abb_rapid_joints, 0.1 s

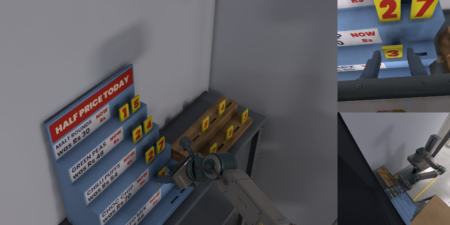R joints -91 90 -92 108 -65 -47 -35, 607 338 130, 76 10 -64, 13 -99 0, 46. Torso joints 531. Camera 1 970 1121, 52 -55 -65, -72 -69 0
MoveAbsJ [-90.8,89.8,-91.7,107.8,-64.8,-47.4,-34.5], vmax, fine, tool0;
g_MoveTo 45.8;
Set_torso [531.5];

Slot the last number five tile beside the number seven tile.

MoveAbsJ [-93.9,90.2,-92.5,115.7,-61.5,-50.5,-39.6], vmax, fine, tool0;
Set_torso [536.3];
